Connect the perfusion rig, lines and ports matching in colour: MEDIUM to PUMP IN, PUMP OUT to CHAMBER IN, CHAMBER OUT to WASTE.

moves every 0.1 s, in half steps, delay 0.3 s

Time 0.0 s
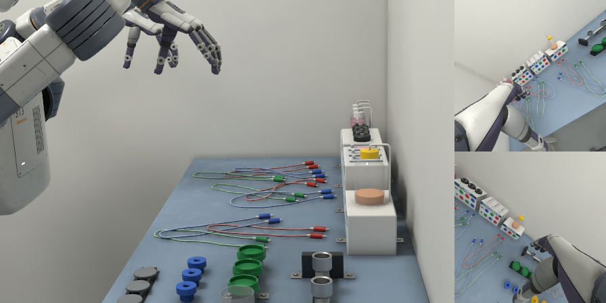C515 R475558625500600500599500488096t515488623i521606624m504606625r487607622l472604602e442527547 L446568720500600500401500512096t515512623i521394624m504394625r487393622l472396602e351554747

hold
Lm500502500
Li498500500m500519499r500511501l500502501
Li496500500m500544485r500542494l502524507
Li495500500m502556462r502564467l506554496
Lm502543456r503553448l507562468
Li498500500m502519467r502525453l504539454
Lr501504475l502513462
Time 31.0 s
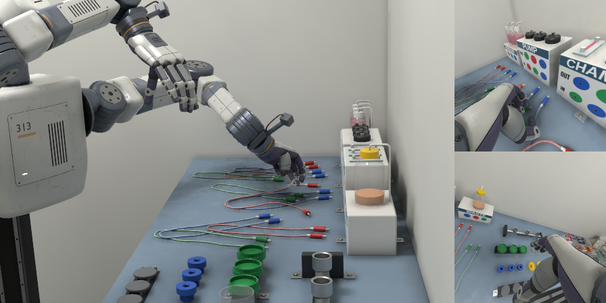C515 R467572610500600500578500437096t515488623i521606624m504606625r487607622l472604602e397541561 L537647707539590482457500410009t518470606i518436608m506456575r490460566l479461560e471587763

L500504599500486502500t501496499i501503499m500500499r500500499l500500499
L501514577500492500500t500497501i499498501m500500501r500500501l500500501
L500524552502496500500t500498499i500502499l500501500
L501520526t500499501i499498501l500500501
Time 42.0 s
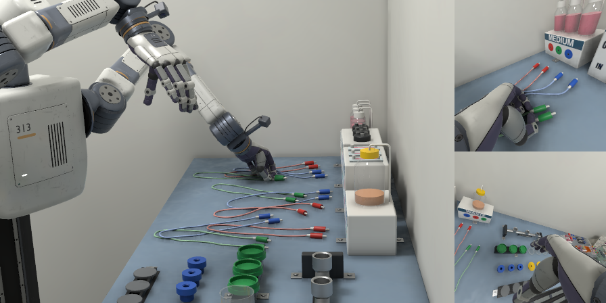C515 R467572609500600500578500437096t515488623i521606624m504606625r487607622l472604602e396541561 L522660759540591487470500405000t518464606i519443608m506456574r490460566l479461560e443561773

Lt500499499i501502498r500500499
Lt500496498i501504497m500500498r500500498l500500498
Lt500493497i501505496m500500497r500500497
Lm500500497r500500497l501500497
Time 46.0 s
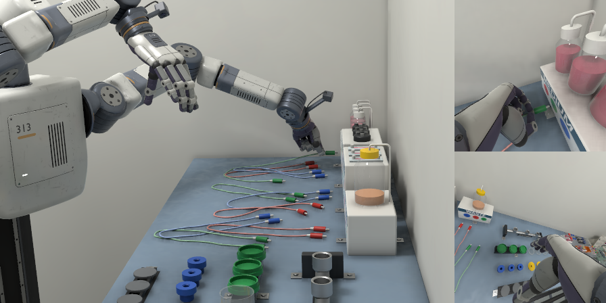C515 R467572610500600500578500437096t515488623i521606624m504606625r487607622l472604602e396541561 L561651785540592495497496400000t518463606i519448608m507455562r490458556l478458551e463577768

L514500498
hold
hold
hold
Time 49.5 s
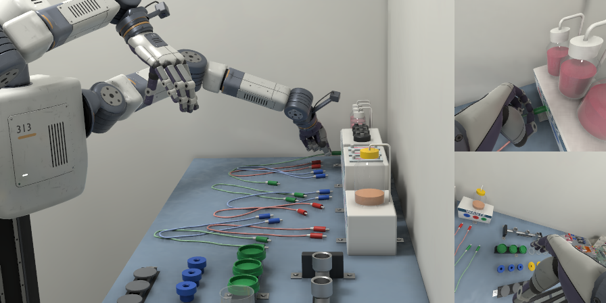C515 R467572610500600500578500437096t515488623i521606624m504606625r487607622l472604602e396541561 L565651785539592495497496400000t517463606i520448608m507455563r490457556l478458551e466581766

L500500500t501505501i499490500m500500506r500502508l501502507
Li498492500m500500506
Lt500504500m500500504r500500504l500501503
Lt500501500
hold
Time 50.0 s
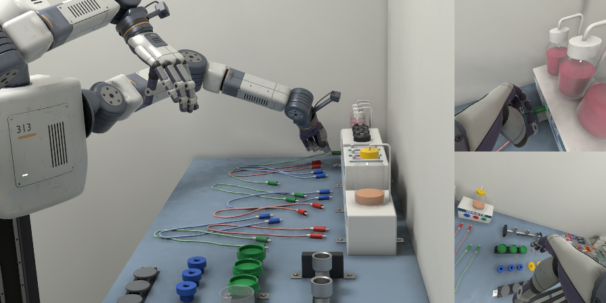C515 R467572610500600500578500437096t515488623i521606624m504606625r487607622l472604602e396541561 L565651785540592495497496400003t518466607i519440608m507456571r490460563l479460557e466581766

L496490501
L488470503
L468460498500502500500
L443464489500504500500
L425476475500510498500
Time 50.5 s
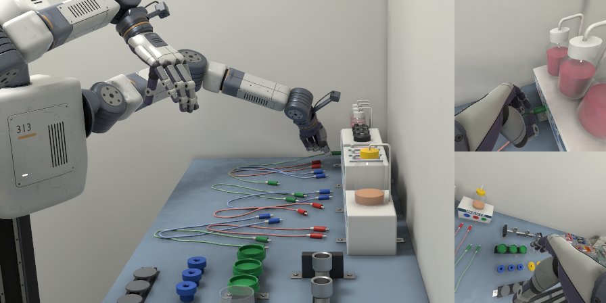C515 R467573610500600500578500437096t515488623i521606624m504606625r487607622l472604602e396541561 L565650785540592495497496400006t518468607i518438608m507457574r490460566l479461559e466580766

L417490457500516498500
L418500444500518500500
L421502440500520500500
L421502440502520498500
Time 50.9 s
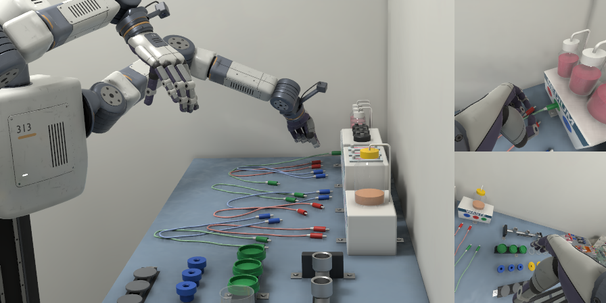C515 R467572610500600500578500437096t515488623i521606624m504606625r487607622l472604602e396541561 L554643783540591494494497400006t518468607i518438608m507457574r490460566l479461559e456569770

L419502440502520498500
L419502440500520498500
L421502440500520500500
L423508440500520500500
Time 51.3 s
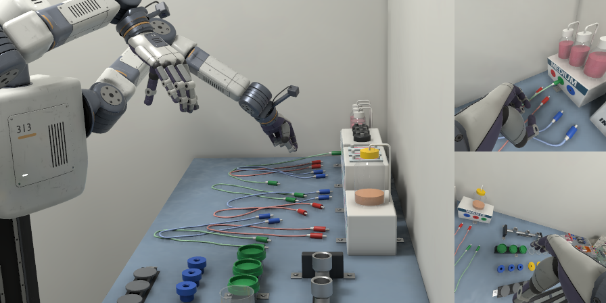C515 R467573610500600500578500437096t515488623i521606624m504606625r487607622l472604602e396541561 L537643770540591490480498402006t518468607i518438608m507457574r490460566l479461559e444558771

L424516442500518500500
L437526452500512498500
L458538469
L480534483500502500500
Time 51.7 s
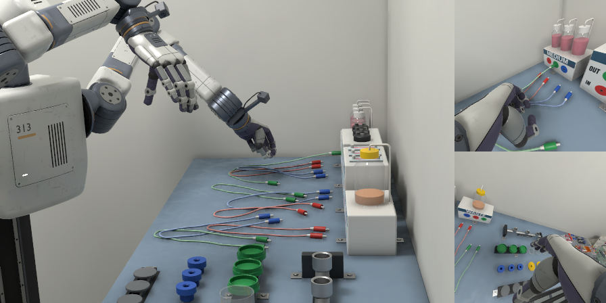C515 R467572610500600500578500437096t515488623i521606624m504606625r487607622l472604602e396541561 L520644757539591485466500406006t518468607i518438608m507457574r490460566l479461559e433552772

L493518493
hold
L500500500
hold
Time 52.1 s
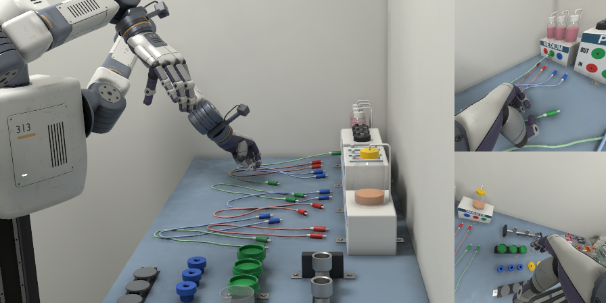C515 R467572610500600500578500437096t515488623i521606624m504606625r487607622l472604602e396541561 L510650749540590483461500408006t518468607i518438608m507457574r490460566l479461559e431555773

L508508497500502502500
L521520493500504502500
L528530487500504500500
L528534487500504500500
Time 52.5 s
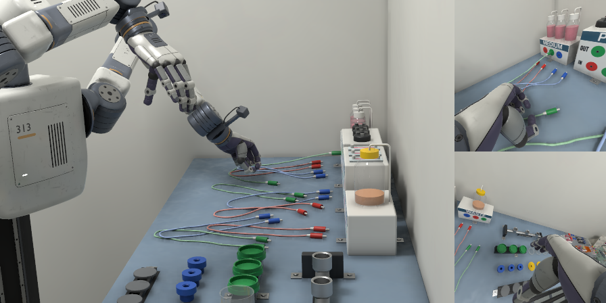C515 R467572610500600500578500437096t515488623i521606624m504606625r487607622l472604602e396541561 L510651749540590483461500408006t518468607i518438608m507457574r490460566l479461559e432555773

L519530490
L511526495
L504518497
hold
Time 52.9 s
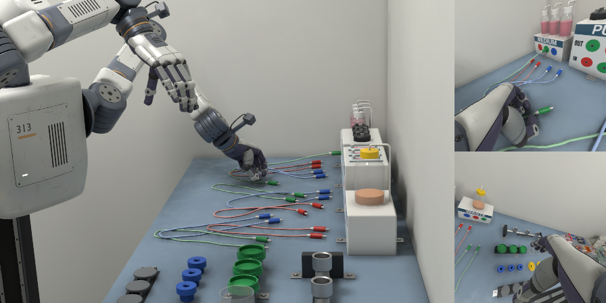C515 R467572610500600500578500437096t515488623i521606624m504606625r487607622l472604602e396541561 L515656747538591482458500409006t518468607i518438608m507457574r490460566l479461559e438560774

hold
Lt500495500i501505500
hold
hold
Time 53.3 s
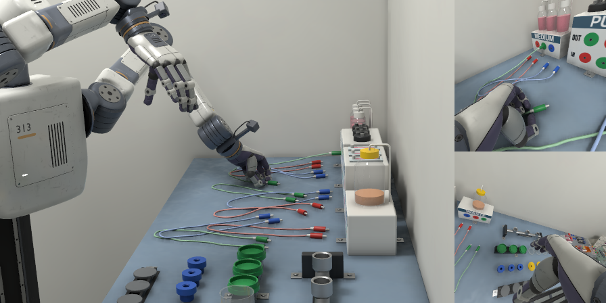C515 R467572610500600500578500437096t515488623i521606624m504606625r487607622l472604602e396541561 L516660746538591482458500409006t518468606i518438608m507457574r490460566l479461559e442563774

Li500505500
hold
Li500505500
Lt499503500i500500501
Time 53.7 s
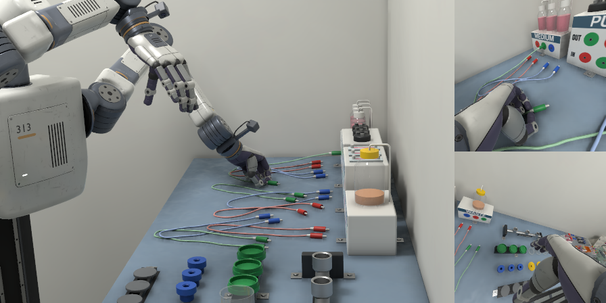C515 R467572610500600500578500437096t515488623i521606624m504606625r487607622l472604602e396541561 L516660746538591482458500409000t518463606i519442608m507457574r490460566l479461559e442563774

Lt499500499i500502499
Lt500496498i501504498m500500497r500500497l500500498
Lt500494497i501506497l501500497
L500502500m500500497r500500497
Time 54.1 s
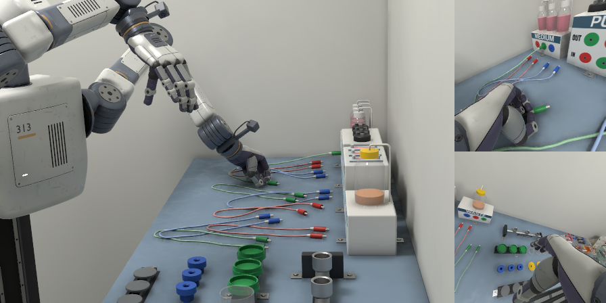C515 R467572610500600500578500437096t515488623i521606624m504606625r487607622l472604602e396541561 L516660746538591482458500409000t518464606i519446608m507457574r490460566l479461559e442563774

Lt500496499i500504499m500500497r500500497l501499497
Lt500498499i500502499m500500497r500500497
Lt500497499m500500497l500500498
Lt500496498i501504498m500500497r500499497l500500498
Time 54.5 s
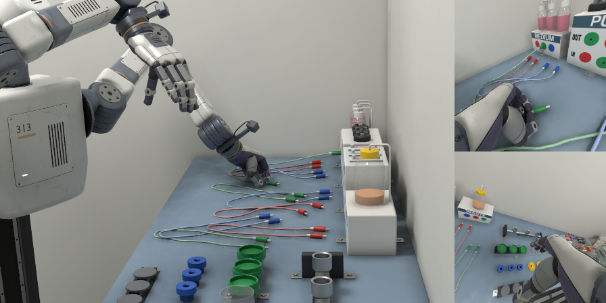C515 R467572610500600500578500437096t515488623i521606624m504606625r487607622l472604602e396541561 L516660746538591482458500409000t518463605i519447607m507457571r490460563l479461556e442563774

L500498502t500495498m500500497
L500476504i501505498m500500497r500499498l500499498
L497446506m500500497r499499498
L495418507t500497499i500503499m500499498l500499499
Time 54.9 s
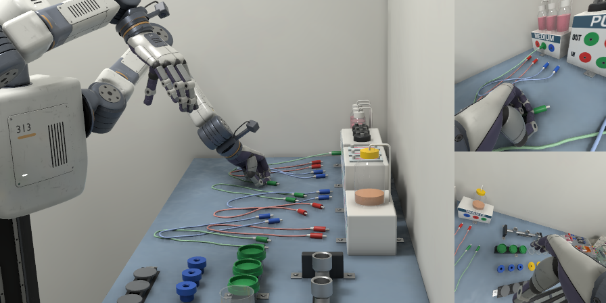C515 R467572610500600500578500437096t515488623i521606624m504606625r487607622l472604602e396541561 L516660746538591482458500409000t518463606i519447607m507457567r490459559l479460554e442563774

L493404507m500499500r500499500
L495398507500498500500m500499502l500500501
L503402504500496500500r500500501
L529416493498492500500r500500501
